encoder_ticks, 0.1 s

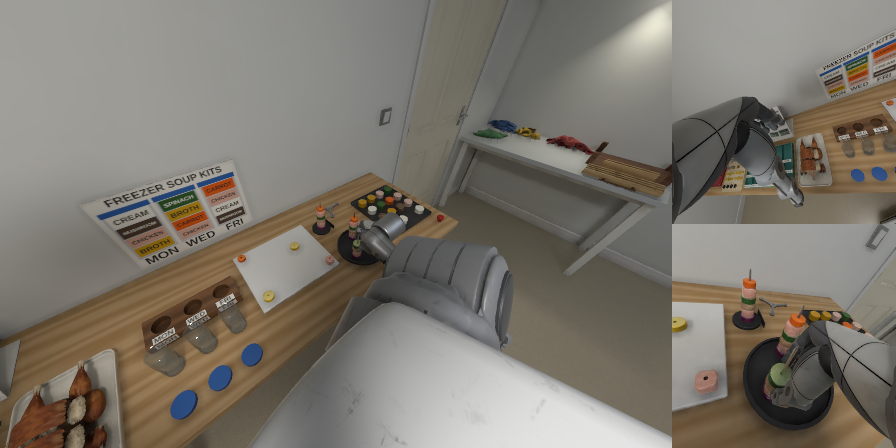R joints -26 25 27 115 21 -62 48, 330 -640 91, 25 15 -96, 52 -85 0, 29, tips 13 20 134, 16 82 136, 7 48 72, -12 45 64. L joints 112 67 -61 113 -87 97 -107, 473 118 636, 0 0 -100, -100 0 0, 104, tips 9 10 133, 25 -112 135, 6 -113 135, -11 -113 131. Torso joints 921. Base. Head -59 43. Camera 96 -73 764, 37 -63 -68, -86 -51 0
1756,2333,2356,3358,2284,1339,2594,29,13,20,134,16,82,136,7,48,72,-12,45,64,3320,2808,1354,3337,1060,3153,826,104,9,10,133,25,-112,135,6,-113,135,-11,-113,131,921,0,0,2048,1375,2538

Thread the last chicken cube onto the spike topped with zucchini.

1755,2334,2357,3361,2285,1337,2594,29,14,20,134,16,82,136,6,47,78,-11,44,69,3320,2808,1354,3337,1060,3153,826,104,9,10,133,25,-112,135,6,-113,135,-11,-113,131,921,0,0,2048,1375,2538
